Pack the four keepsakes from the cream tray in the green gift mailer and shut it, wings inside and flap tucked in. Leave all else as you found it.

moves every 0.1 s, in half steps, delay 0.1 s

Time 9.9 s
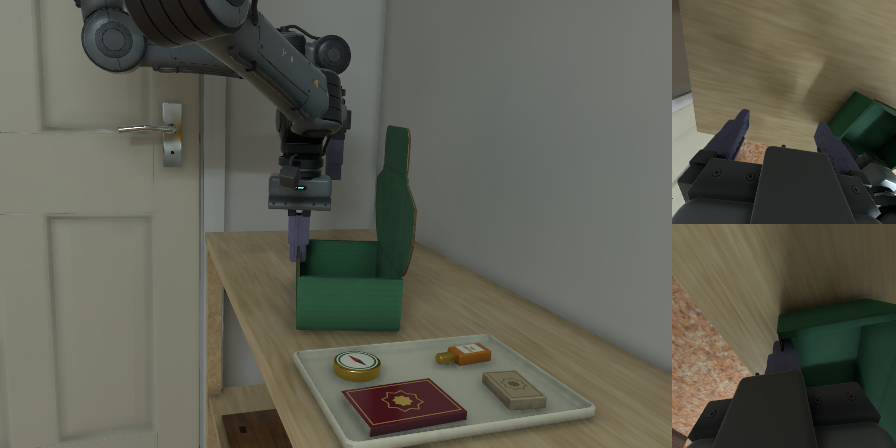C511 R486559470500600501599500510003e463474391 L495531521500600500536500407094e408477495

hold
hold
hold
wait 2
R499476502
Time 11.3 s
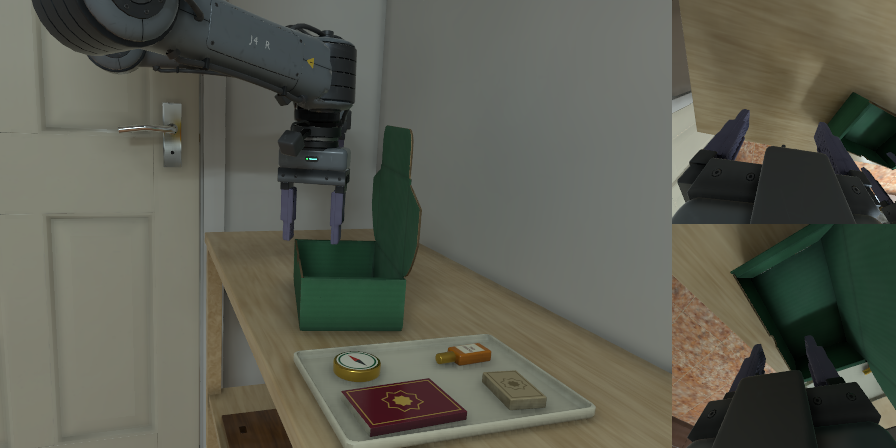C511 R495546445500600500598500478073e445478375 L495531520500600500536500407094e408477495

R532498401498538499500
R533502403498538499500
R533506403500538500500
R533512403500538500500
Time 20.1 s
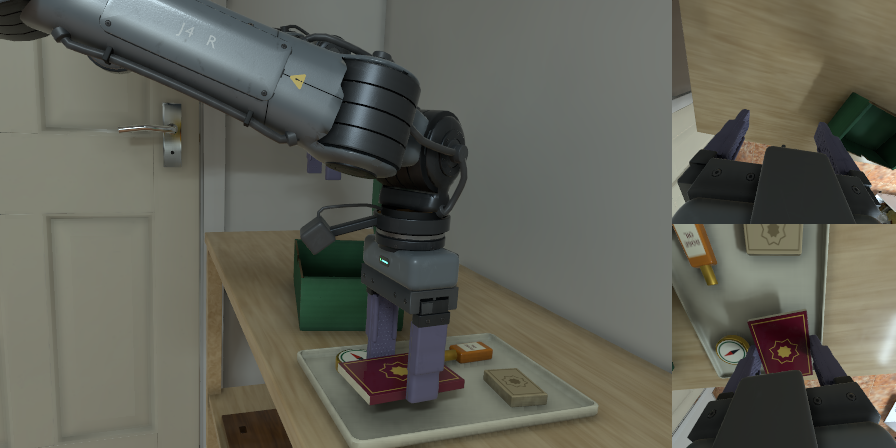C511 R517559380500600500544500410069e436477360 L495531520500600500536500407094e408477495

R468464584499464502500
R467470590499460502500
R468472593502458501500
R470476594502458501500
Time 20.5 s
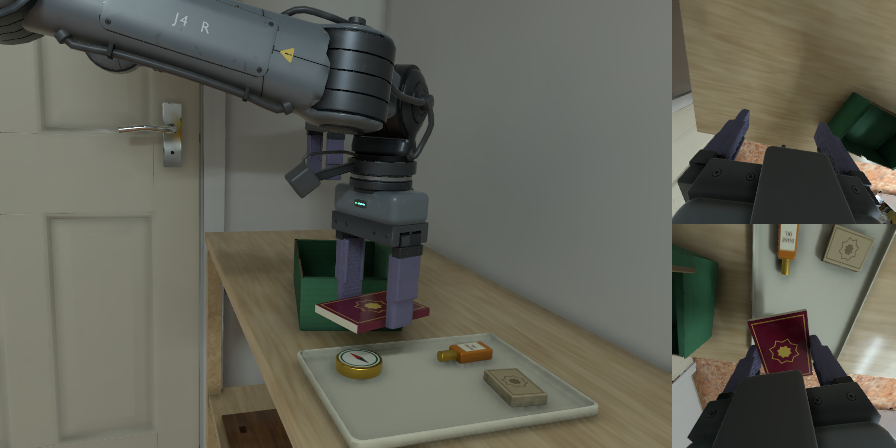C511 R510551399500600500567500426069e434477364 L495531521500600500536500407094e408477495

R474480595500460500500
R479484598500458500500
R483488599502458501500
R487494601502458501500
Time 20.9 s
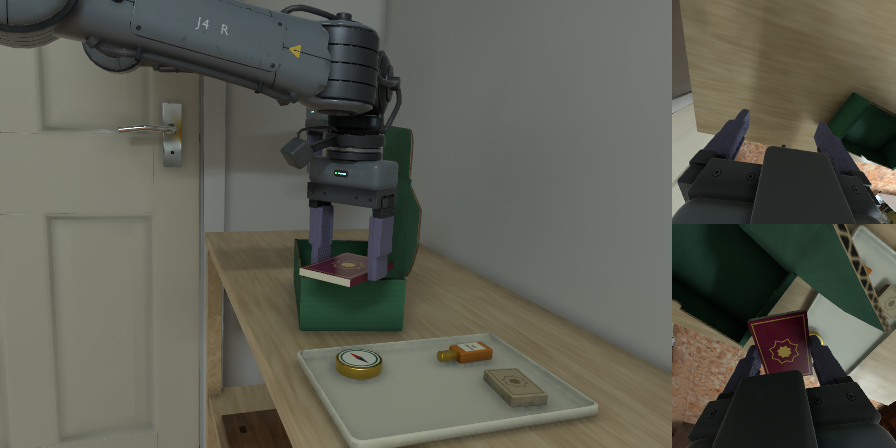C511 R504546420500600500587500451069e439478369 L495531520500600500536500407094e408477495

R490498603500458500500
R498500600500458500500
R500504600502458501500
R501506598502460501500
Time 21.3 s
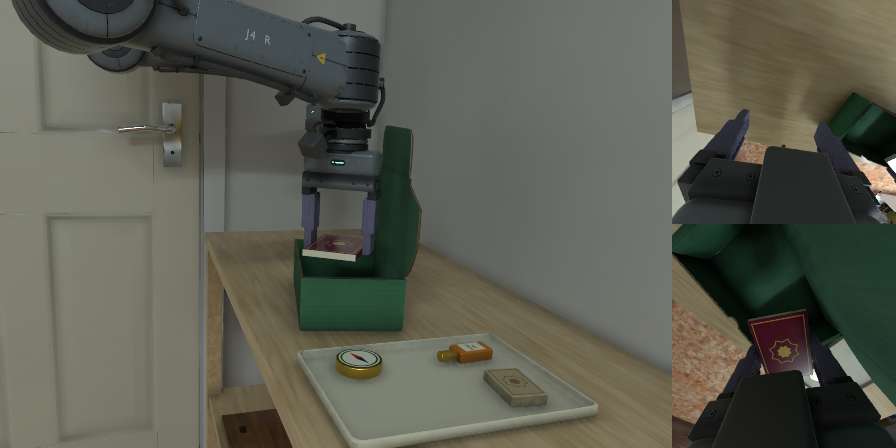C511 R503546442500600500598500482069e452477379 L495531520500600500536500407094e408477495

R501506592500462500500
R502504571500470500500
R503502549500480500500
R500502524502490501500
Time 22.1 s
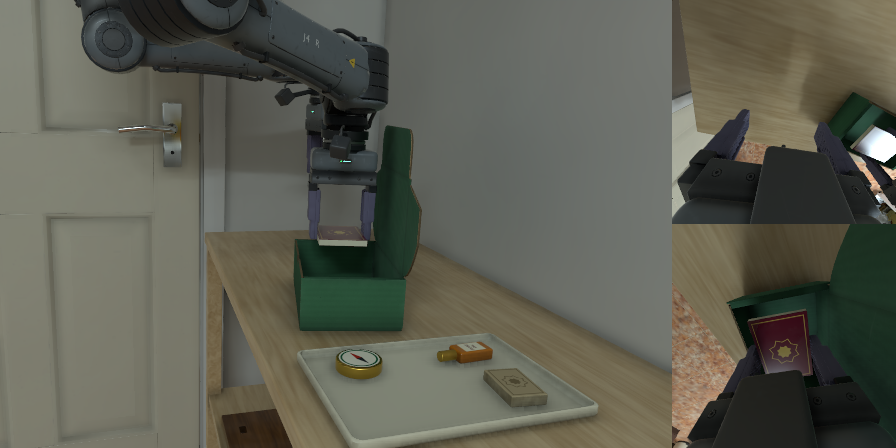C511 R503548463500600500599500511069e463474390 L495531520500600500536500407094e408477495

R500518500
R498536499
R498554499
R499568497
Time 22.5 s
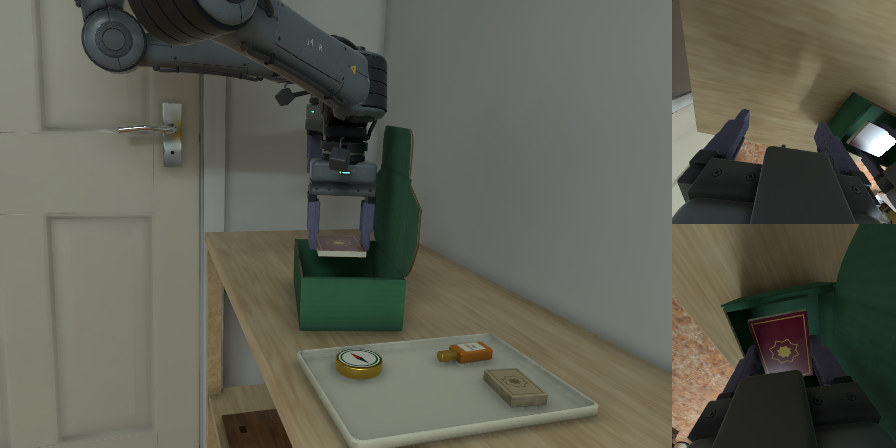C511 R502555463500600500599500511069e466473390 L495531520500600500536500407094e408477495

R501566498
R502554501
R499540502
R500528500501500498510
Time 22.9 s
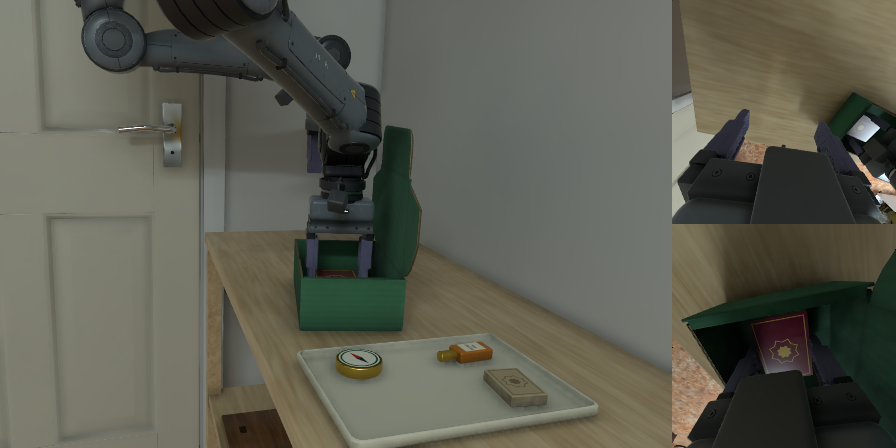C511 R503568463500600500599500511069e470471393 L495531521500600500536500407094e408477495

R501514498500500500507
R500502500500500500500
hold
hold
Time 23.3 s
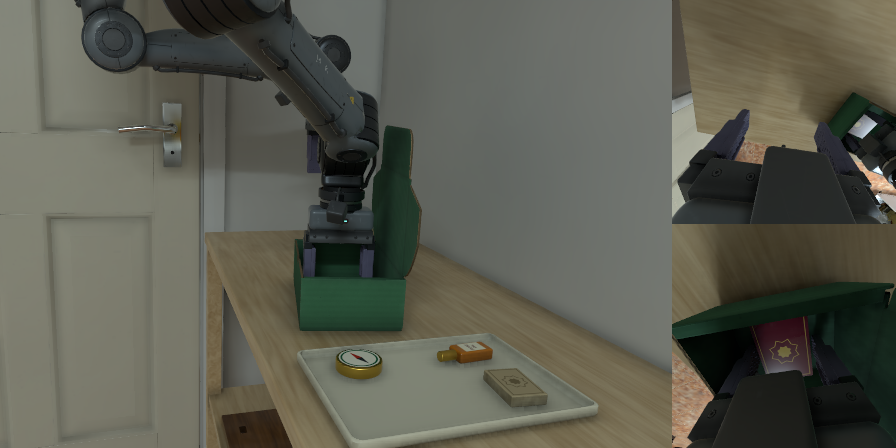C511 R503570463500600500599500511079e471470393 L495531521500600500536500407094e408477495

hold
hold
hold
R500476500
R500450500
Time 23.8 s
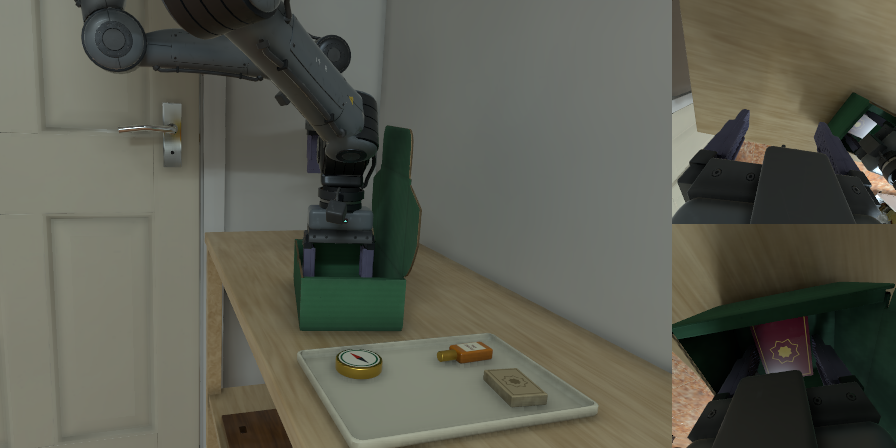C511 R503567463500600500599500511076e470471392 L495531521500600500536500407094e408477495

R500428500
R497416497500502500468
R491428474500510500500
R483452445499518502500
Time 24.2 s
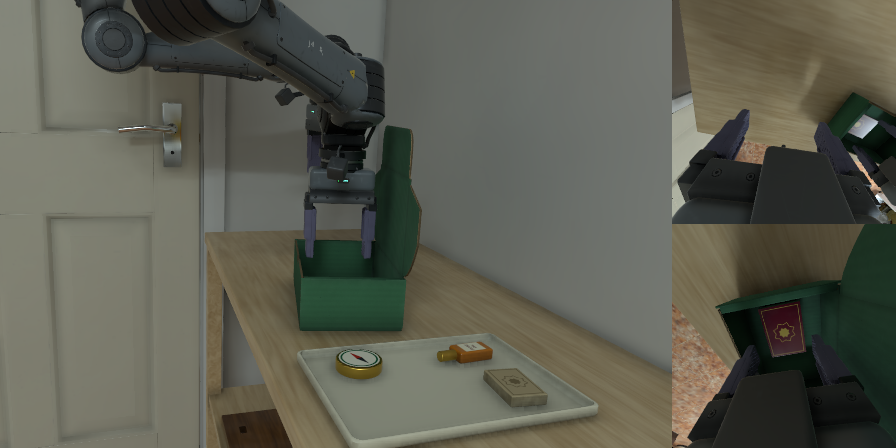C511 R502551461500600501600499508076e463474387 L495531521500600500536500407094e408477495

R475480417499528502500
R470502404498534499500
R468510399498536499500e439508424
R468508399500538500500e439502425
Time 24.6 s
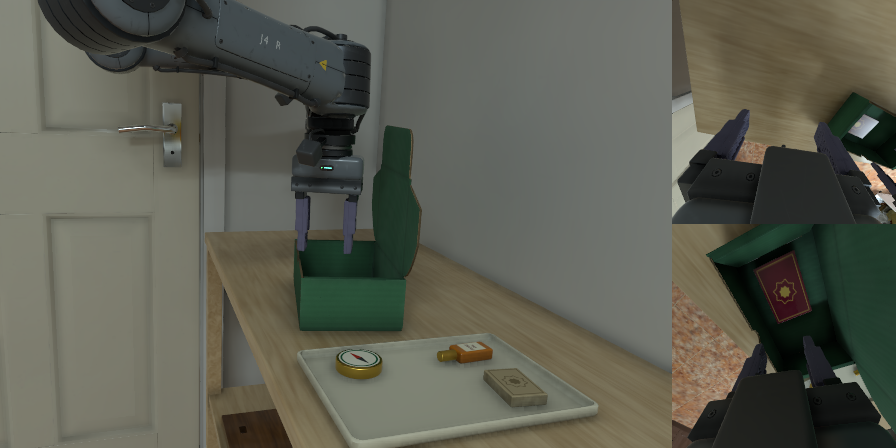C511 R496549441500600500599500484044e448478372 L495531520500600500536500407094e408477495

R469508400500538500500
R474510399499538502500
R487510399499542502500
R504512399500548500500
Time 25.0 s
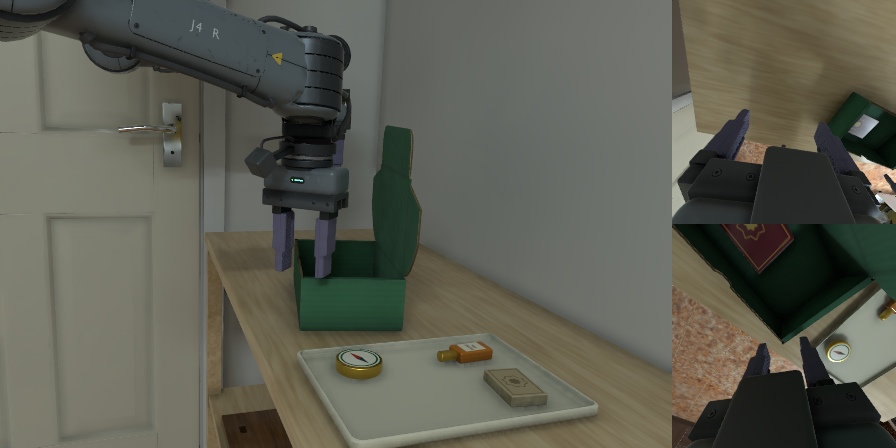C511 R491551418500600500589500455044e434476358 L494531520500600500536500407094e408477495

R526512405500554500500
R545512411500556500500
R566512428498556499500
R582512446498552499500
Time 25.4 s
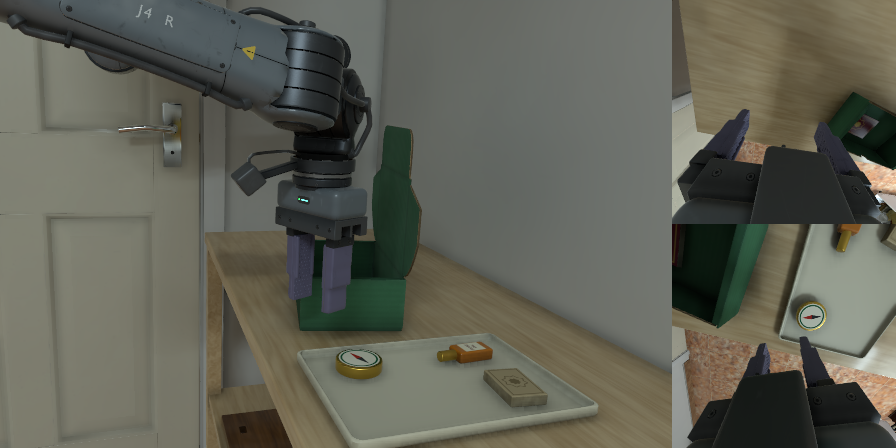C511 R500554399500600500562500422044e429475357 L494531520500600500536500407094e408477495

R595508478500540500500
R600504506500528500500
R602502527498520499500
R600502535498516499500
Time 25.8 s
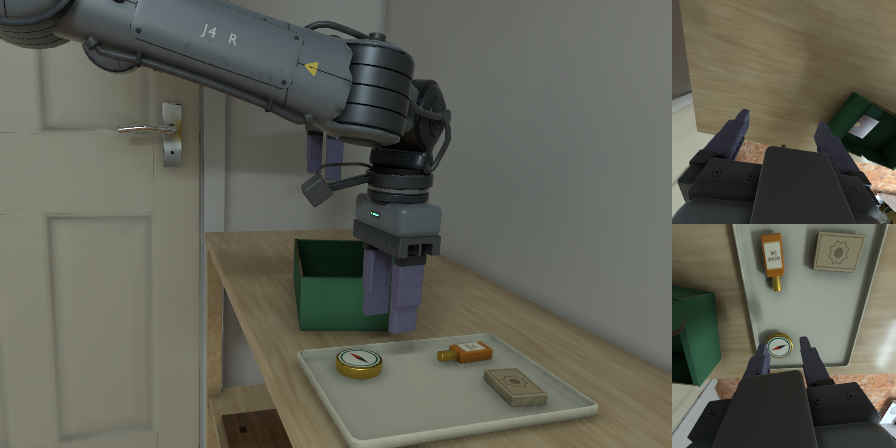C511 R522555398500600500542500409044e445477366 L495531521500600500536500407094e408477495

R596502535500514500500
R588504534501514498500
R563512525501510498500
R536520513
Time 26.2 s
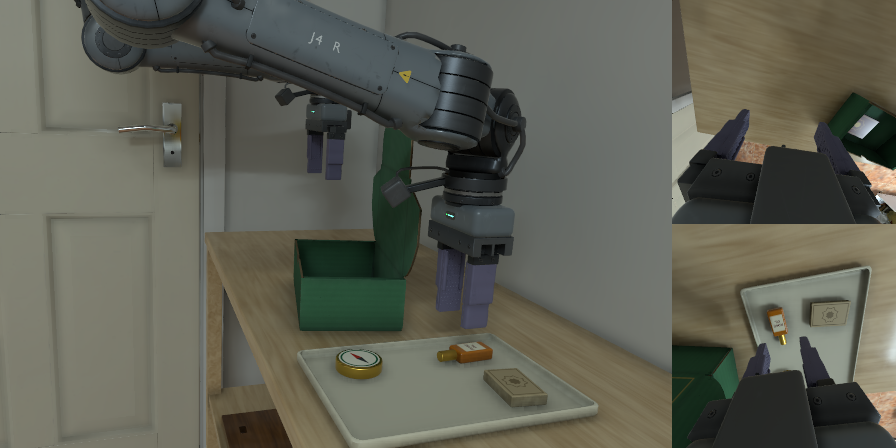C511 R540557405500600500532501405044e463475372 L495531521500600500536500407094e408477495

R514516504498502499500
hold
R500500500
hold
R499502502
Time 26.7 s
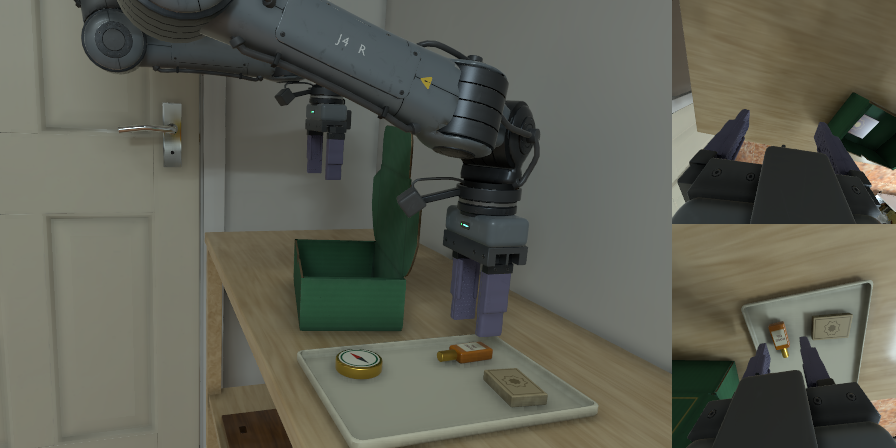C511 R542559406500600500531500405044e466474373 L495531520500600500536500407094e408477495

R498510506500494500500
R497520507500488500500
R498534506502490501500
R500542504502494501500
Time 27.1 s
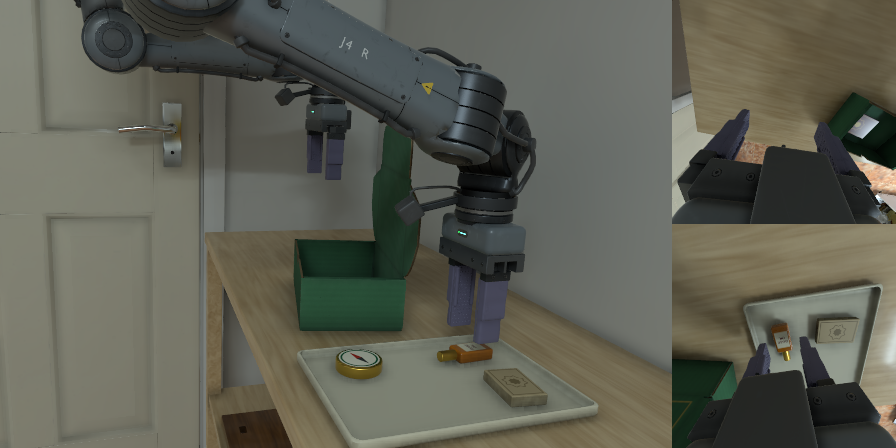C511 R541564407500600500537500407044e468473373 L495531520500600500536500407094e408477495

R501538503
R500526500
R499514497
hold
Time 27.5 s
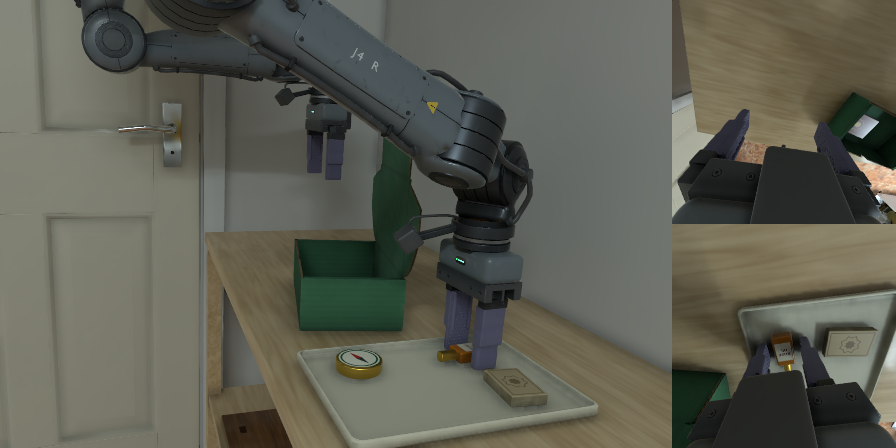C511 R542569407500600500538500408044e471472374 L495531520500600500536500407094e408477495

R498502499
R498502499500500500475
hold
hold
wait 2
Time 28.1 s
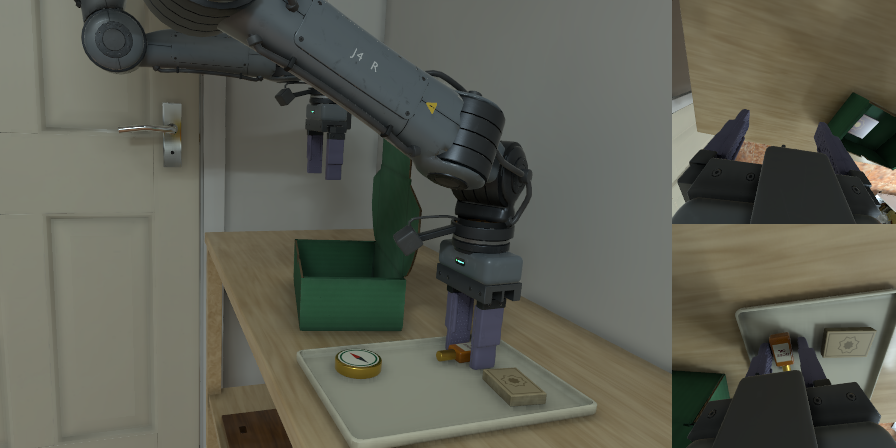C511 R542570407500600500538500408026e471472374 L495531520500600500536500407094e408477495

hold
hold
R497502501500500500493
R497502501500500500504
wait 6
R500478500
R494452498500498500500
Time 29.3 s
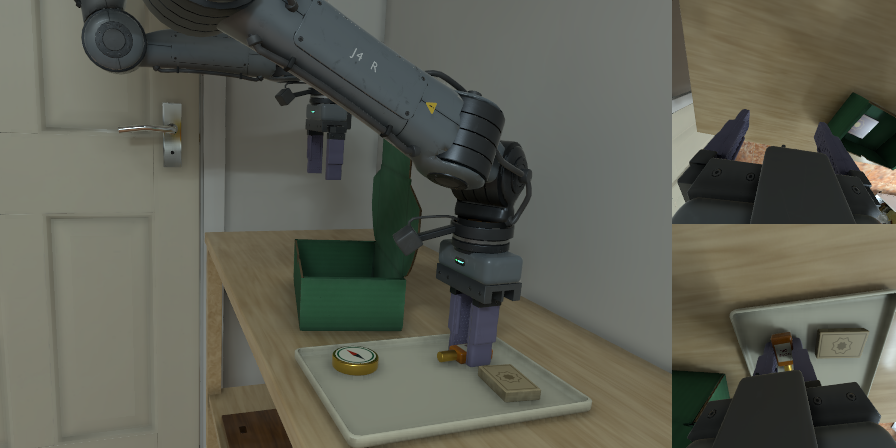C511 R541569407500600500538500408025e470473373 L495531520500600500536500407094e408477495

R474438484500492500500
R448440469500488500500
R427452453500482500500e417516471
R416466446499478502500
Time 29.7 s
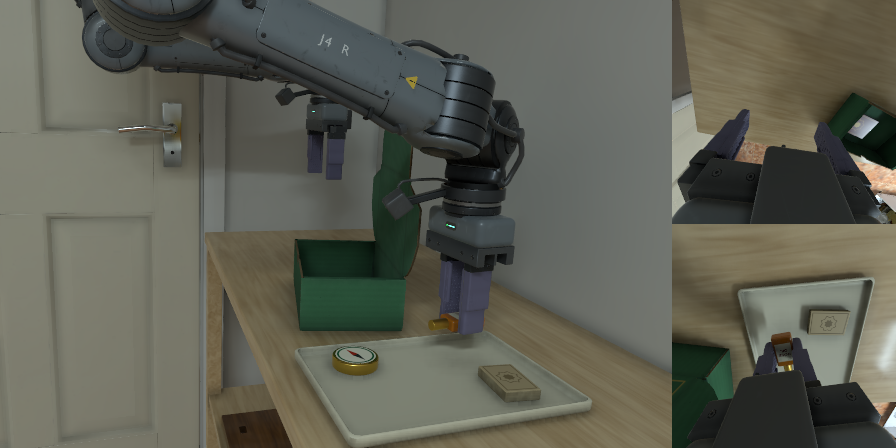C511 R534556403501600500545500410025e455476367 L495531520500600500536500407094e408477495

R412472442499478502500
R410472446500476500500
R405472457500468500500
R402474475499460502500
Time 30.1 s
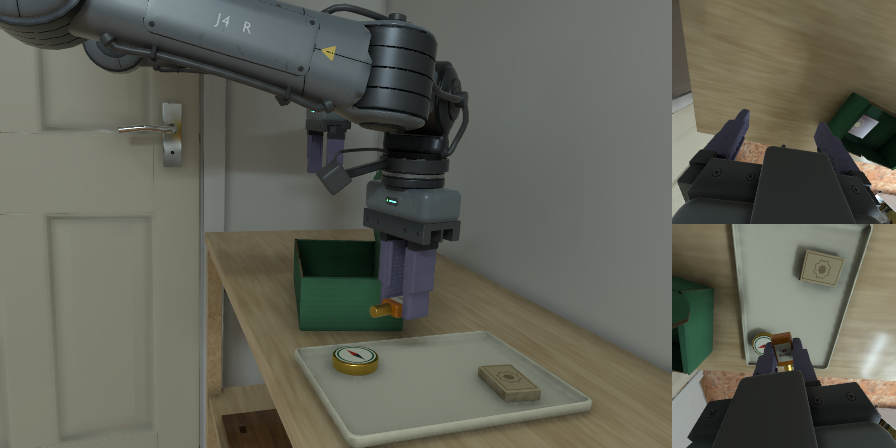C511 R514549391501600500560500420025e434477364 L495531520500600500536500407094e408477495

R407476508499448502500
R416480538499440502500
R429484563499436502500
R446490579500438500500
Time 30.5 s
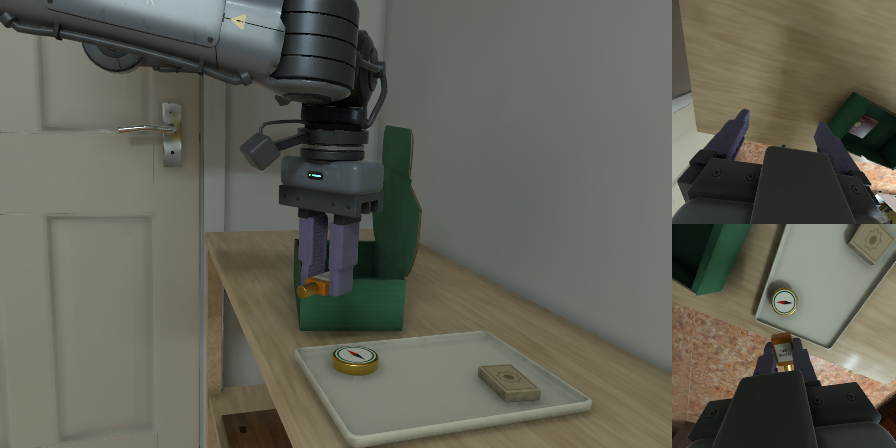C511 R495544394500600500587500451025e422475361 L495531520500600500536500407094e408477495

R477498593502448501500e527504499
R506506601502458501500e552512525
R523512608502466501500
R529514604500472500500
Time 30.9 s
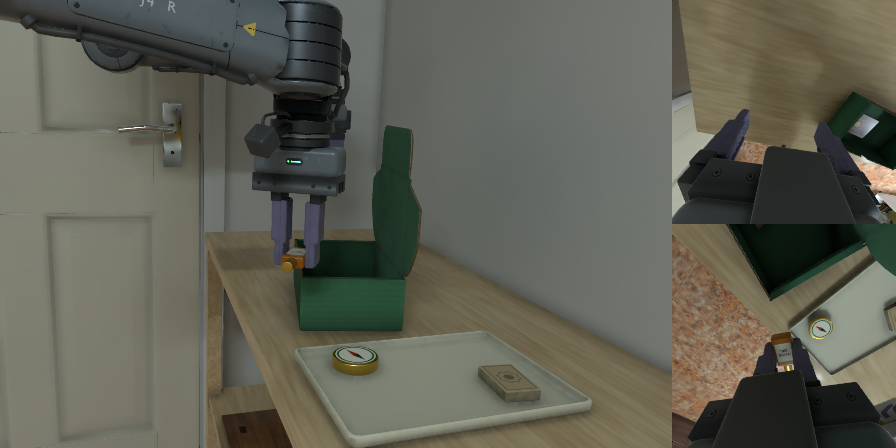C511 R491544415500600500599500487025e433477363 L495531521500600500536500407094e408477495

R529512600500474500500
R527512593500474500500
R524510576502480501500
R516506553502486501500
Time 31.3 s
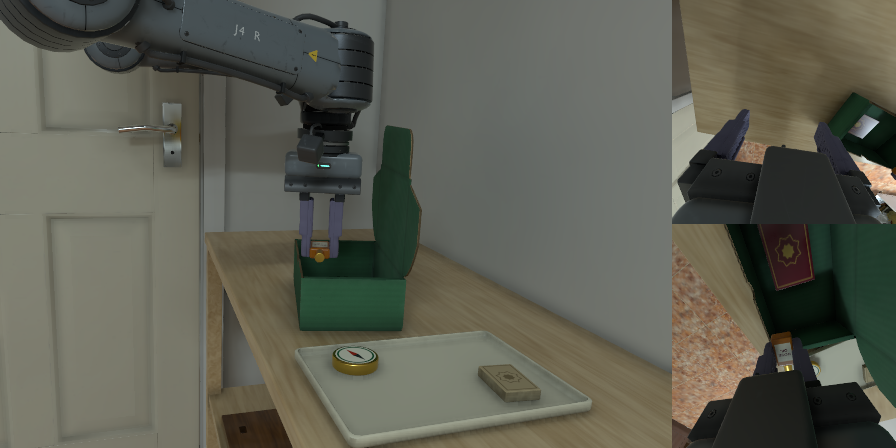C511 R498547436500600499600500507025e450477373 L495531521500600500536500407094e408477495

R507502525
R501500507501498498500
R500500500
hold
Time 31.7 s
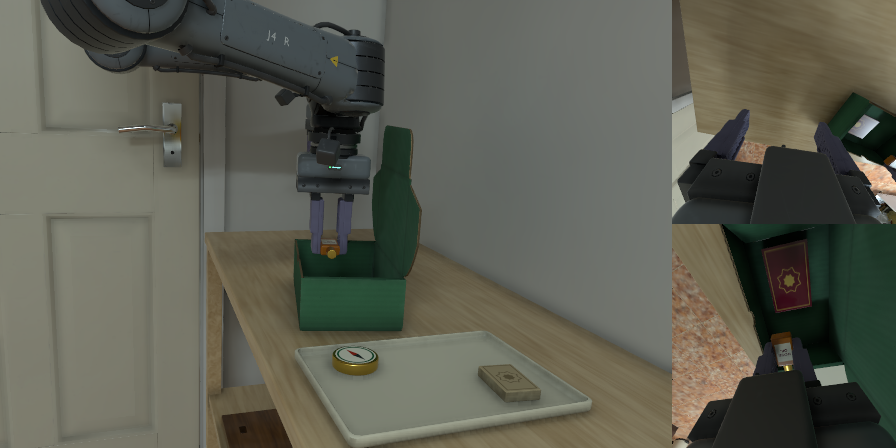C511 R499548441500600500599500511025e453477374 L495531520500600500536500407094e408477495

R500502500
R500518500
R500536500
R500554500
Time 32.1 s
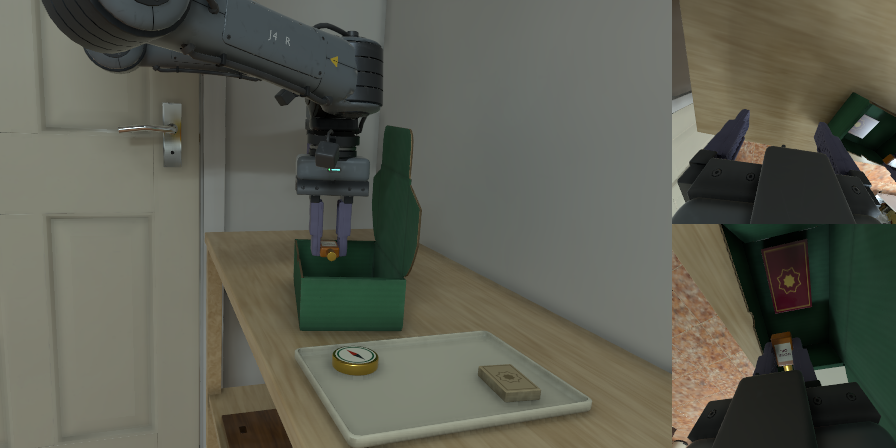C511 R499551442500600500599500511025e456476372 L495531521500600500536500407094e408477495

R500568500
R501566498
R501556498
R500540500
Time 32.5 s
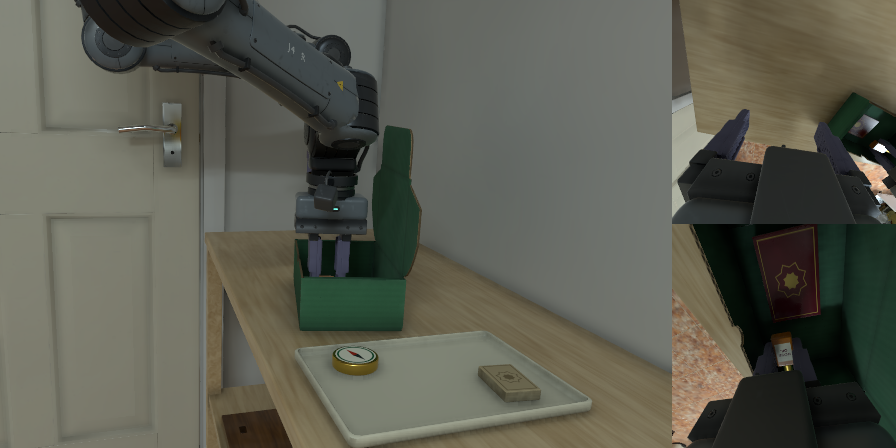C511 R499565441500600500599500511025e463474371 L495531520500600500536500407094e408477495

R500526500500500500510
R500514500500500500507
hold
hold
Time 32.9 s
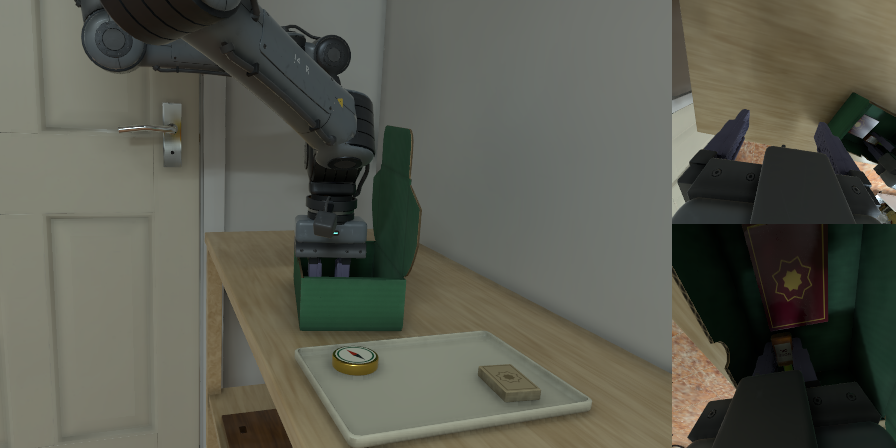C511 R499570441500600500599500511033e465474372 L495531520500600500536500407094e408477495

hold
hold
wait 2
R498476499
R497448501
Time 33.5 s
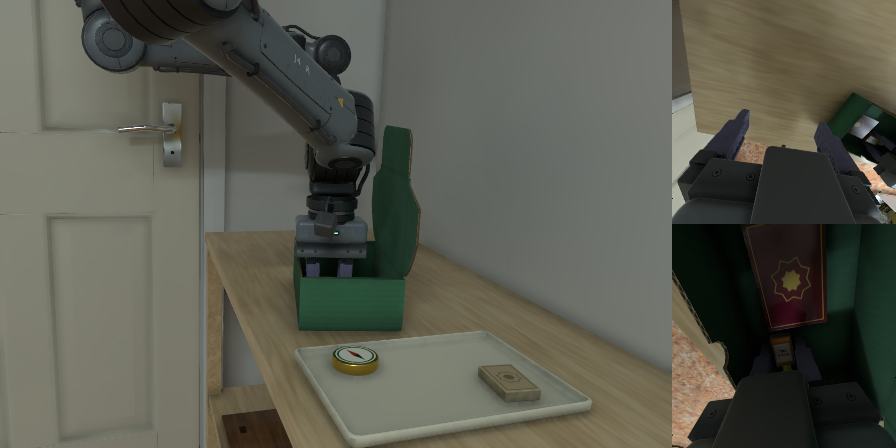C511 R499568441500600500599500511032e464474372 L495531521500600500536500407094e408477495

R497424501
R500414496500500500526
R503430468502500501500
R506456435502498501500
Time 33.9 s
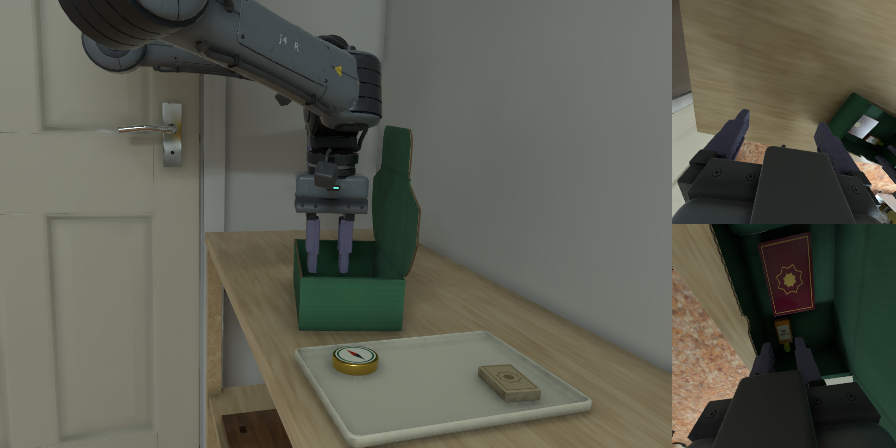C511 R499551439500600501599500511032e455476370 L495531521500600500536500407094e408477495

R511484409502496501500
R516502398504496502500
R530510400506496502500
R546512404506496502500
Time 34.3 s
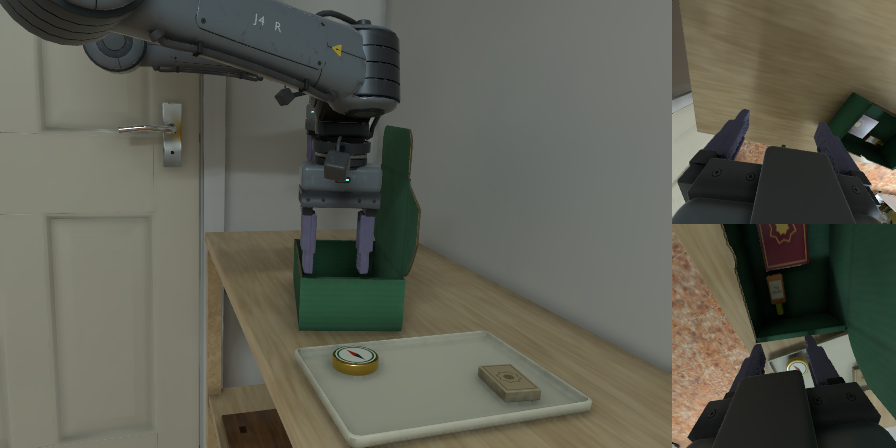C511 R503550418499600504599500514058e450476358 L494531520500600500536500407094e408477495

R560512413506496501500
R567510420506496501500
R575510428506496501500
R582510435506496501500
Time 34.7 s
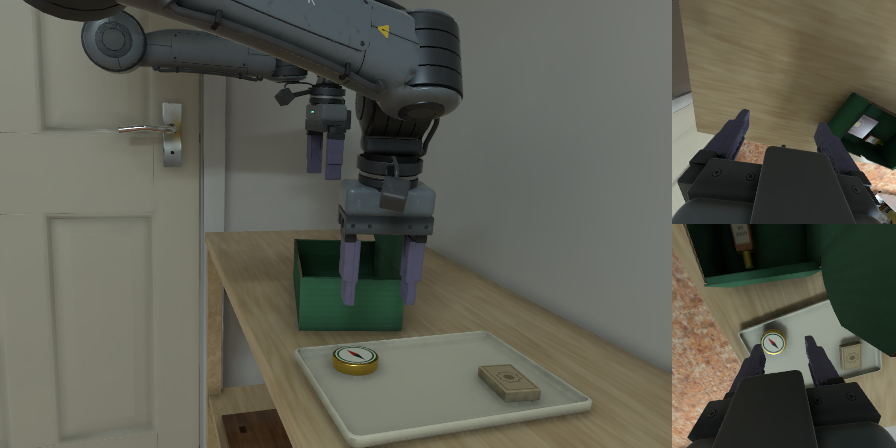C511 R518553400498600509598500517058e458471349 L495531520500600500536500407094e408477495

R591510446506496501500
R598510455506496501500
R599510467504496500500
R592510474504496502500
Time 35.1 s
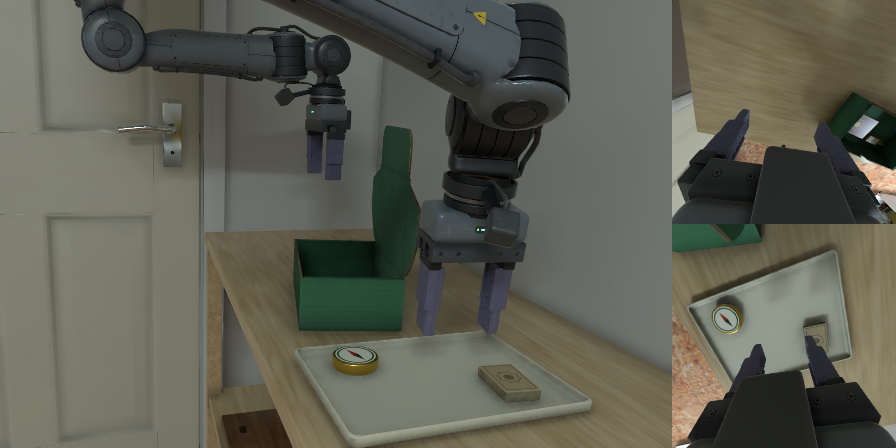C511 R539555390497599514598500521058e475466350 L495531520500600500536500407094e408477495

R567516486
R539522491
R512518497501500498500
R501508498
